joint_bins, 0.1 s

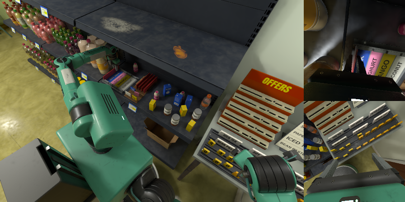R joints 128 85 -76 132 -73 113 -120, 357 -408 372, 41 -9 -91, -21 -98 0, 110. L joints 82 80 -91 77 91 -80 5, 526 685 32, 2 0 -100, 16 -99 1, 14. Torso joints 444. Base. Camera 39 -248 916, 43 41 -81, 71 -70 2

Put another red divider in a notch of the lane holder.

128 128 128 128 128 128 128 255 129 128 129 128 128 127 128 32 128 128 128 128
